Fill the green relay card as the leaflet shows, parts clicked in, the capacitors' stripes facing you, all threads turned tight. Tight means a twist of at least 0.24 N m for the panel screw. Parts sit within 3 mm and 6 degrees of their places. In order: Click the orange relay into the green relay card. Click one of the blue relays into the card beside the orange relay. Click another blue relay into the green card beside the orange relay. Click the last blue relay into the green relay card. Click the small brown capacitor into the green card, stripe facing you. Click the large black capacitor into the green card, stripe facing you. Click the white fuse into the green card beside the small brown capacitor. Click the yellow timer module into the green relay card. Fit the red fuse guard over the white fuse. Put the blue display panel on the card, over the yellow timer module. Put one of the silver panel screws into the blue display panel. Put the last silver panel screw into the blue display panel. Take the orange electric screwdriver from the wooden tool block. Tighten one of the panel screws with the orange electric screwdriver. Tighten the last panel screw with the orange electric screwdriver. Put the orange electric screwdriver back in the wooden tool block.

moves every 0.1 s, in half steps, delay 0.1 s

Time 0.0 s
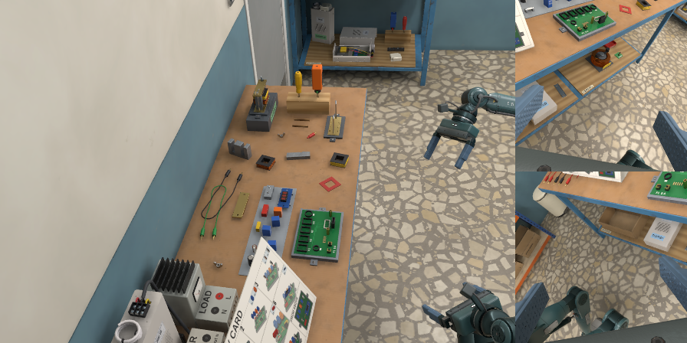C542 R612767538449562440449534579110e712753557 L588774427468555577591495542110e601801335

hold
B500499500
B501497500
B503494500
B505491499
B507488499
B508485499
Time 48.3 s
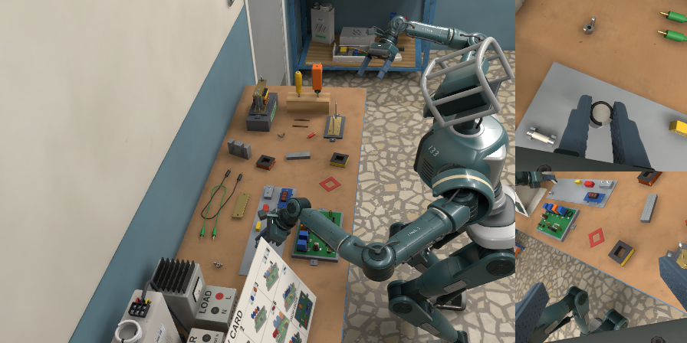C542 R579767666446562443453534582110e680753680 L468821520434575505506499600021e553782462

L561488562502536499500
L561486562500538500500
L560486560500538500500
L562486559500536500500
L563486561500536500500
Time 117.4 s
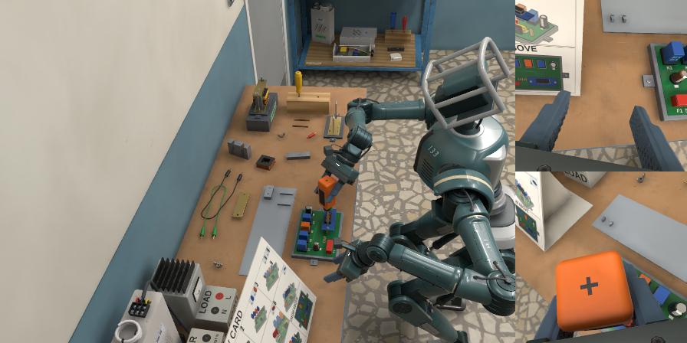C542 R522787530442571459440499580042e565775623 L523807477442577529544500590060e620773426

R513474569501508502500
R517490584498510501500
R518504581499510498500
R512518558
R506526528500504500500
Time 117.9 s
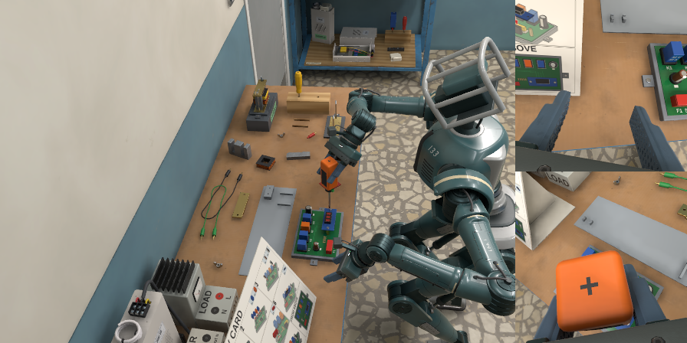C542 R526782547439570462446498584042e567773637 L523807477442577529544500590060e620773426

R502520510
hold
hold
hold
R500510500
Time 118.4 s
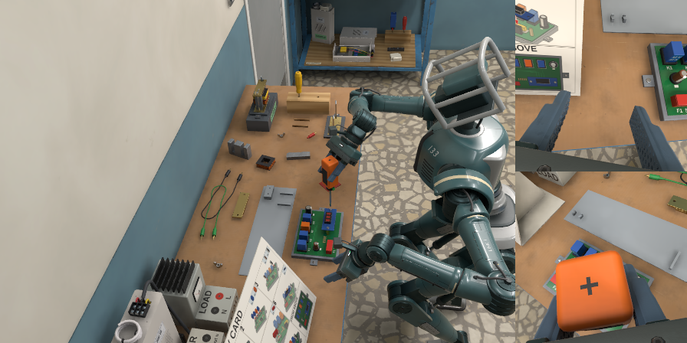C542 R526785551439570463447498585042e568776640 L523807477442577529544500590060e620773426

R500520500497500499500
R498524501
R497520499
R497518499
hold
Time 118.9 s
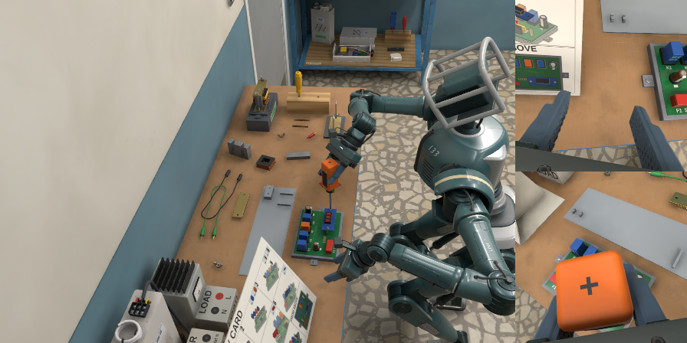C542 R526788551439570463447499585042e569778641 L523807477442576529544500590060e620772426

hold
hold
R497518497
hold
hold
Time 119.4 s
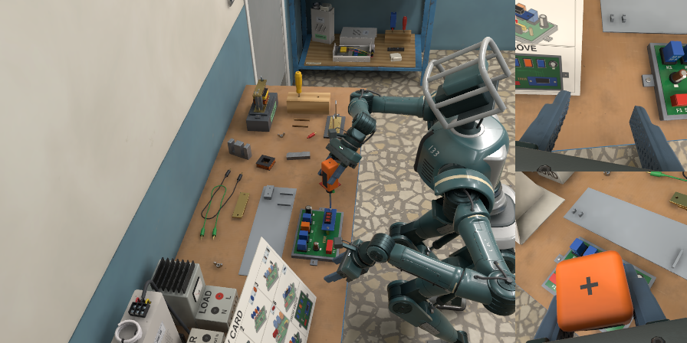C542 R526788551439570463447499585042e569778641 L523807477442576529544500590060e620773426

R497518499
hold
hold
R497518497
hold
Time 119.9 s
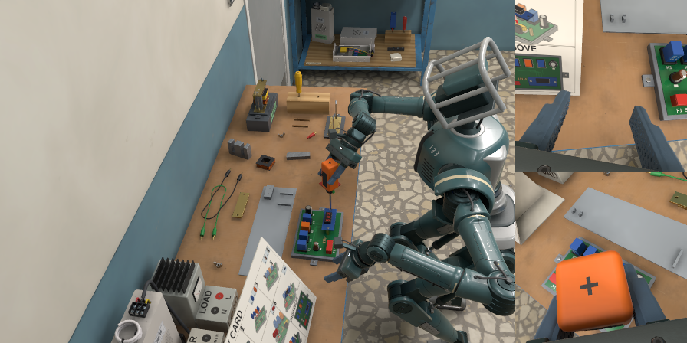C542 R526789551439570463447499585042e569779641 L523807477442576529544500590060e620773426

hold
hold
R497518499
hold
hold
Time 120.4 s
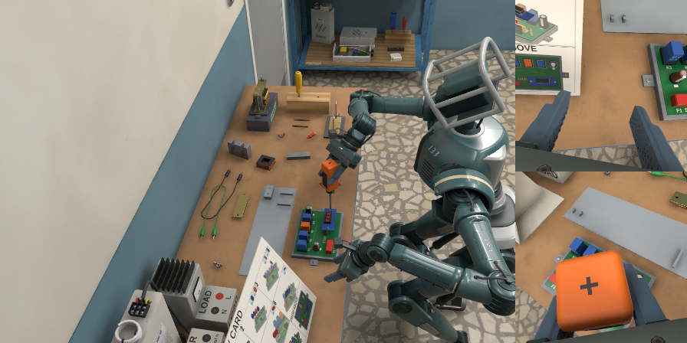C542 R526789551439570463447499585042e569779641 L523807477442576529544500590060e620773426

R495518498
hold
hold
hold
hold
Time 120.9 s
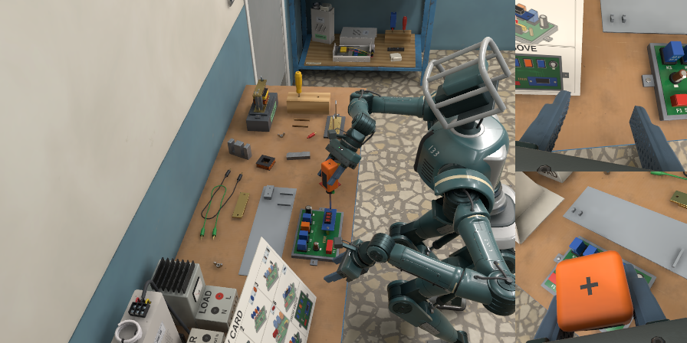C542 R526789551439570463447500585042e569779641 L523807477442576529544500590060e620773426

hold
hold
hold
hold
hold
hold
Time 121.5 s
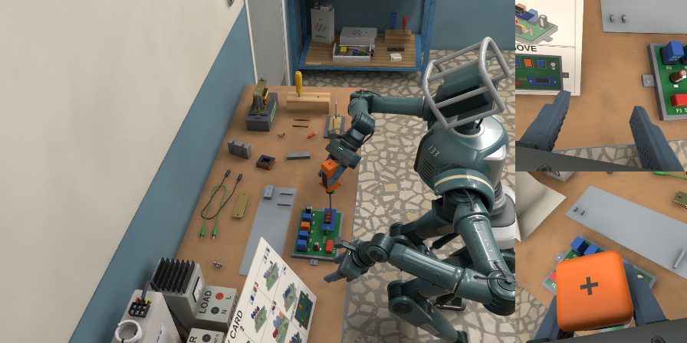C542 R526789551440570462446499584042e569779641 L523807477442576529544500590060e620773426

hold
R498510501
R500504500500502500500
R500502500500496500500
R502498499500488500500
R502496499
R501490502500496500500
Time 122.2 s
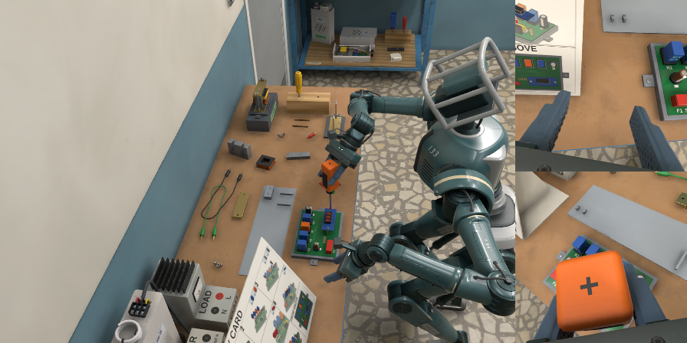C542 R526789551441570459442499582042e569779642 L523807477442577529544500590060e620773426

R503470501
R502446504
R501424513500502500500
R500416530500504500500
R502426560498508501500
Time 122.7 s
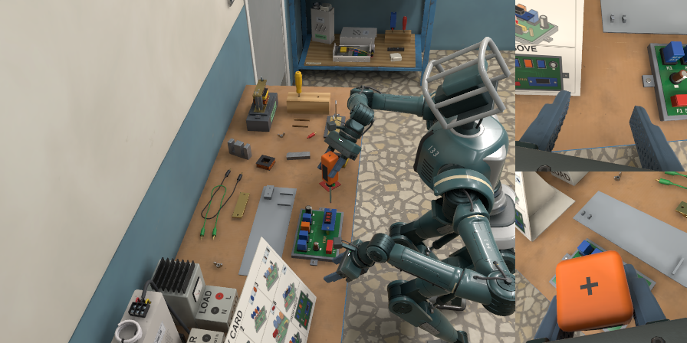C542 R526779552442570459441499581042e569774642 L523807477442577529544500590060e620773426

R502450584498512501500
R501470602500514500500
R501486607502514499500
R501494607500514500500
R502494608500514500500
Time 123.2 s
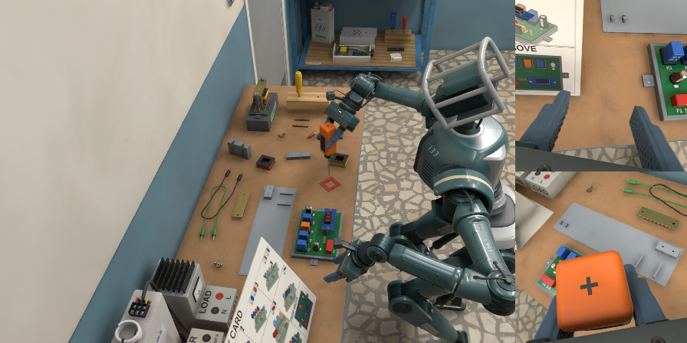C542 R527767574438570464450499586042e576769656 L523807477442577529544500590060e620773426

R501494607500514500500
R503492606500514500500
R502492608500516500500
R501492607502516499500
R501492607502514499500
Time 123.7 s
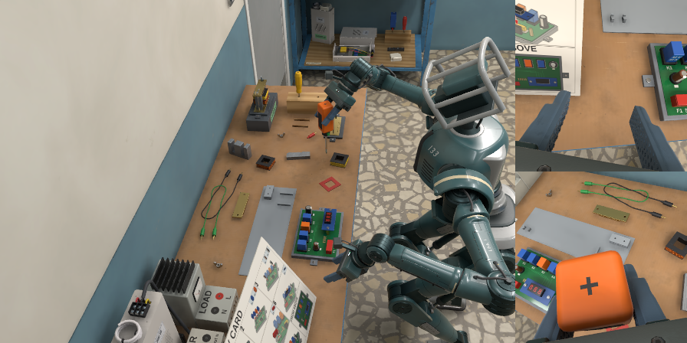C542 R527765604434570473462500593042e589772673 L523807477442577529544500590060e620773426

R503494606500514500500
R504494608500516500500
R503492610500516500500
R502492608500514500500
R501492607500514500500
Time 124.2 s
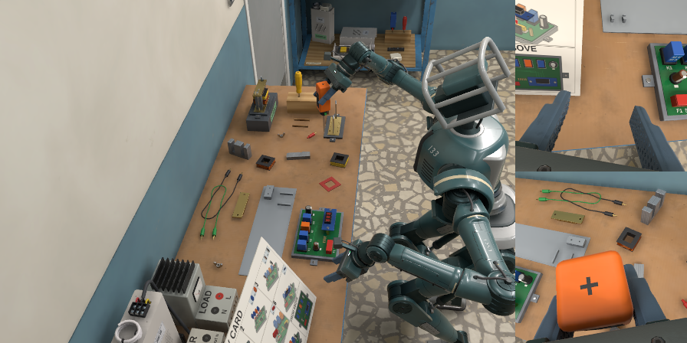C542 R527764633431570483475500597042e605774684 L523807477442577529544500590060e620773426

R503490606500514500500
R504490608500516500500
R503492606500516500500
R502492608500516500500
R502492608500514500500
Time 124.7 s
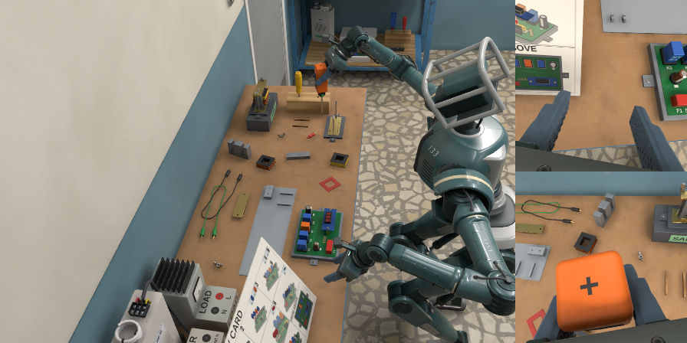C542 R527762662429570492488500599042e617775689 L523807477442577529544500590060e620773426

R504490608500514500500
R504490608500516500500
R504490608500516500500
R503492606502514499500
R503494606502514499500
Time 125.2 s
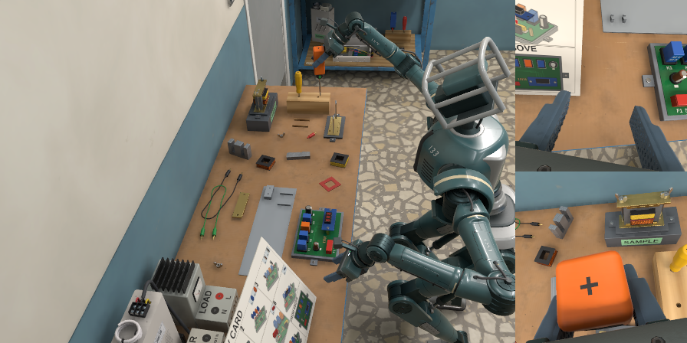C542 R528760691429571501502500600042e621774690 L523807477442577529544500590060e620773426

R502496608500516500500
R502504604501516502500
R501532587501512502500
R501560567500510500500
R499580538
